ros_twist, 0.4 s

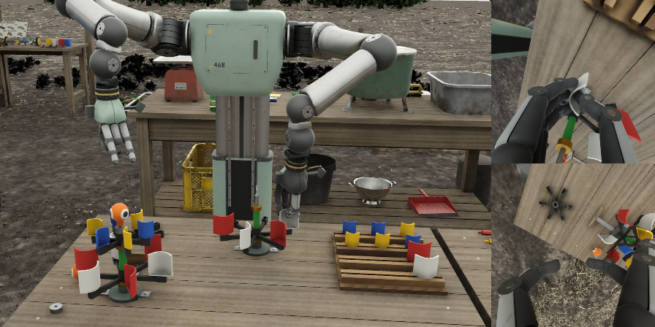R 554 -290 1132, -1 -1 -100, 81 59 -1, 36, tips 0 -27 129, 23 99 133, 0 26 131, -23 102 129. L 473 178 950, -22 -10 -97, 90 37 -24, 2, tips 0 8 145, 23 -2 145, 0 -11 148, -23 -4 145. Base. Camera 1872 167 1550, -95 -7 -31, -8 100 1

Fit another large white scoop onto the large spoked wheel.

right_twist: {linear: {x: 0.000, y: 0.000, z: 0.000}, angular: {x: 0.00, y: 0.00, z: 0.00}}
right_gripper: {position: 0.036}
right_thumb: {thumb_x: 0.000, thumb_y: 0.000, thumb_z: 0.000}
right_index: {index_x: 0.000, index_y: 0.000, index_z: 0.000}
right_middle: {middle_x: 0.000, middle_y: 0.000, middle_z: 0.000}
right_ring: {ring_x: 0.000, ring_y: 0.000, ring_z: 0.000}
left_twist: {linear: {x: 0.000, y: 0.000, z: 0.000}, angular: {x: 0.00, y: 0.00, z: 0.00}}
left_gripper: {position: 0.019}
left_thumb: {thumb_x: 0.000, thumb_y: 0.025, thumb_z: 0.001}
left_index: {index_x: 0.000, index_y: -0.034, index_z: 0.005}
left_middle: {middle_x: 0.000, middle_y: -0.018, middle_z: -0.002}
left_ring: {ring_x: 0.000, ring_y: -0.026, ring_z: 0.005}
cmd_vel: {linear: {x: 0.000, y: 0.000}, angular: {z: 0.000}}
